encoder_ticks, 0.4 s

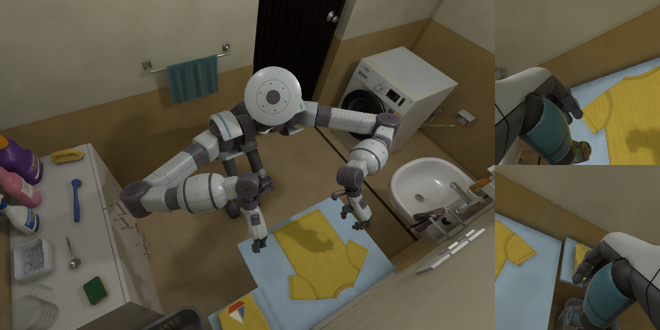R joints 134 71 -71 134 71 -98 72, 607 -300 1048, 3 -2 -100, 96 -26 4, 40, tips 21 28 153, 30 88 155, 6 88 154. L joints 137 46 -88 119 65 -95 88, 724 140 987, -1 0 -100, -95 -31 1, 40, tips 22 -27 153, 30 -88 154, 6 -89 154. Torso joints 283. Base. Camera 864 -553 2055, -48 32 -82, 48 88 6
3568,2860,1239,3569,2860,934,2870,40,21,28,153,30,88,155,6,88,154,3612,2575,1047,3397,2789,965,3046,40,22,-27,153,30,-88,154,6,-89,154,283,0,0,2048

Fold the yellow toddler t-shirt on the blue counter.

3552,2764,1207,3582,2856,949,2905,42,21,27,153,30,90,155,5,89,154,3594,2569,1029,3358,2757,973,3064,42,21,-27,153,30,-89,154,6,-89,155,285,0,0,2048
